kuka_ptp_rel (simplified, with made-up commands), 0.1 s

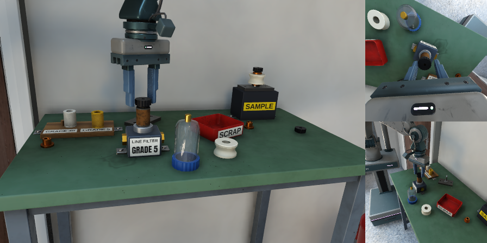R joints -7 44 39 74 -28 71 -78, 588 293 120, 0 0 -100, -82 -57 0, 43. Torso joints 474. Camera 605 -289 266, 12 94 -32, 99 -11 5

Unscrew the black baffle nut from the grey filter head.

PTP_REL {A1 -1.35, A2 -0.55, A3 -2.70, A4 -0.13, A5 2.29, A6 -0.40, A7 11.00}
